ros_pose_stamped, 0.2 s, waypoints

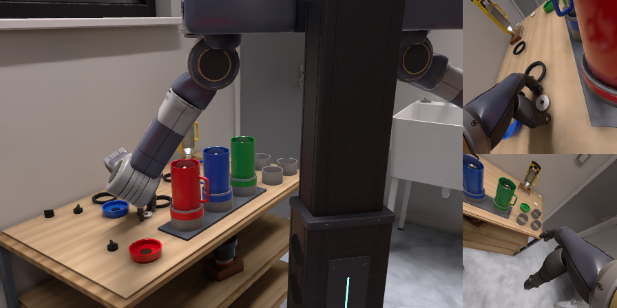R 422 -301 322, -1 0 -100, 89 46 0, 96, tips 15 -12 123, 24 106 124, 6 107 126, -10 40 66, -21 39 59. L 454 389 24, 0 0 -100, -93 37 0, 54, tips 15 -13 124, 24 -81 125, 7 -82 125, -10 -40 66, -21 -39 60. Base. Camera -784 312 615, 94 -15 -31, -16 -99 -1
right_pose: {position: {x: 0.4220, y: -0.3007, z: 0.3223}, orientation: {x: -0.521, y: -0.853, z: 0.000, w: 0.003}}
right_gripper: {position: 0.0960}
right_thumb: {thumb_x: 0.0150, thumb_y: -0.0124, thumb_z: 0.1229}
right_index: {index_x: 0.0239, index_y: 0.1059, index_z: 0.1242}
right_middle: {middle_x: 0.0062, middle_y: 0.1067, middle_z: 0.1255}
right_ring: {ring_x: -0.0097, ring_y: 0.0403, ring_z: 0.0657}
right_little: {little_x: -0.0210, little_y: 0.0389, little_z: 0.0594}
left_pose: {position: {x: 0.4541, y: 0.3890, z: 0.0242}, orientation: {x: 0.563, y: -0.827, z: 0.000, w: 0.000}}
left_gripper: {position: 0.0538}
left_thumb: {thumb_x: 0.0150, thumb_y: -0.0128, thumb_z: 0.1241}
left_index: {index_x: 0.0236, index_y: -0.0814, index_z: 0.1252}
left_middle: {middle_x: 0.0065, middle_y: -0.0816, middle_z: 0.1251}
left_ring: {ring_x: -0.0100, ring_y: -0.0403, ring_z: 0.0663}
left_little: {little_x: -0.0214, little_y: -0.0391, little_z: 0.0600}
base: {forward: 0.0000, left: 0.0000, turn_left: 0.000}

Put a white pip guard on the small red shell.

right_pose: {position: {x: 0.4223, y: -0.3012, z: 0.3227}, orientation: {x: -0.520, y: -0.854, z: 0.001, w: -0.001}}
right_thumb: {thumb_x: 0.0150, thumb_y: -0.0110, thumb_z: 0.1238}
right_index: {index_x: 0.0235, index_y: 0.1059, index_z: 0.1244}
right_middle: {middle_x: 0.0061, middle_y: 0.1074, middle_z: 0.1256}
right_ring: {ring_x: -0.0099, ring_y: 0.0400, ring_z: 0.0650}
right_little: {little_x: -0.0216, little_y: 0.0398, little_z: 0.0586}
left_pose: {position: {x: 0.4541, y: 0.3894, z: 0.0250}, orientation: {x: 0.563, y: -0.826, z: 0.001, w: 0.001}}
left_gripper: {position: 0.0399}
left_thumb: {thumb_x: 0.0151, thumb_y: -0.0200, thumb_z: 0.1242}
left_index: {index_x: 0.0236, index_y: -0.0733, index_z: 0.1252}
left_middle: {middle_x: 0.0065, middle_y: -0.0735, middle_z: 0.1251}
left_ring: {ring_x: -0.0100, ring_y: -0.0399, ring_z: 0.0660}
left_little: {little_x: -0.0211, little_y: -0.0394, little_z: 0.0598}
base: {forward: 0.0002, left: -0.0002, turn_left: 0.000}
